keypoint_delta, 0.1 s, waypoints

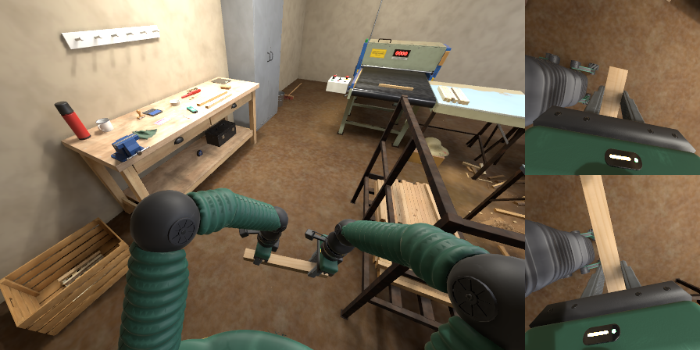R 179 707 284, -21 98 5, 21 0 98, 35. L -16 705 326, -20 98 5, 21 0 98, 35. Base. Head 12 42. Camera 922, 0 67 74, 100 0 0

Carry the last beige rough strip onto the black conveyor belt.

R500500501506501535491501466 L500500501498501490502501510 B513501498 E498501
